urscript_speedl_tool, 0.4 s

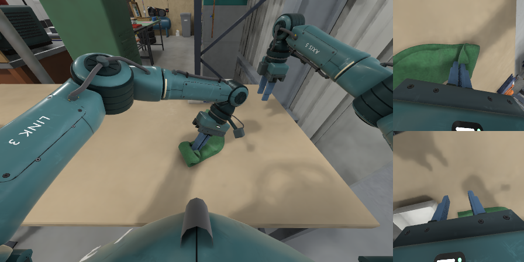R 260 258 489, -1 100 0, -3 0 -100, 44. L 0 357 302, -50 83 -25, -74 -56 -36, 4. Base. Head 0 43. Camera 378, 0 68 73, 100 0 0

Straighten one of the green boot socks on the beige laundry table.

speedl(in_tool([0.000, 0.000, 0.000, 0.00, 0.00, 0.00]), a=5) # right
rq_move(152) # right
speedl(in_tool([0.000, 0.008, 0.004, 0.00, 0.00, 0.00]), a=5) # left
rq_move(255) # left
set_base([0.000, 0.000, 0.000])
set_head([0.00, 0.00])
